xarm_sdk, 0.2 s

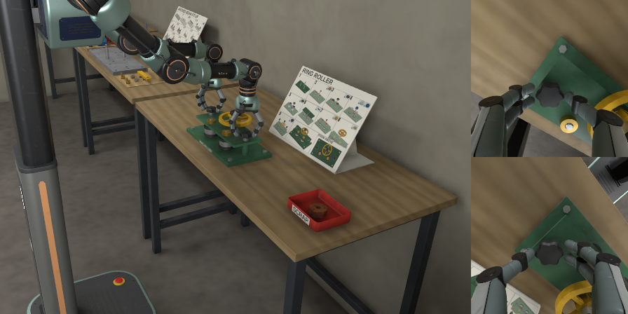R 598 -133 964, 0 0 -100, -75 66 0, 46, tips 0 -32 145, 12 31 147, -12 31 147. L 594 147 964, -1 0 -100, 56 -83 0, 45, tips 0 32 145, 12 -31 147, -12 -31 147. Base. Camera -240 -1551 1687, 44 78 -45, 88 -48 3
right.set_servo_cartesian([597.9, -133.0, 963.5, 179.9, -0.2, -131.3])
right.set_gripper_position(308)
right.move_thumb(0.0, -31.7, 145.4)
right.move_index(11.5, 31.1, 146.8)
right.move_middle(-11.5, 31.1, 146.9)
left.set_servo_cartesian([593.5, 146.9, 963.7, -179.7, 0.2, 34.0])
left.set_gripper_position(306)
left.move_thumb(0.0, 32.0, 145.4)
left.move_index(11.5, -30.6, 146.8)
left.move_middle(-11.5, -30.5, 146.5)
base.move(0.0, 0.0, 0.0)

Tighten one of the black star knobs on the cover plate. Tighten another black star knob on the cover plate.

right.set_servo_cartesian([597.8, -132.9, 963.4, 179.9, -0.2, -131.4])
right.set_gripper_position(238)
right.move_thumb(0.0, -26.7, 145.4)
right.move_index(11.5, 26.1, 146.8)
right.move_middle(-11.5, 25.1, 146.9)
left.set_servo_cartesian([593.4, 146.8, 963.6, -179.7, 0.2, 33.9])
left.set_gripper_position(240)
left.move_thumb(0.0, 27.0, 145.4)
left.move_index(11.5, -25.6, 146.8)
left.move_middle(-11.5, -25.5, 146.5)
base.move(-0.1, 0.1, 0.0)
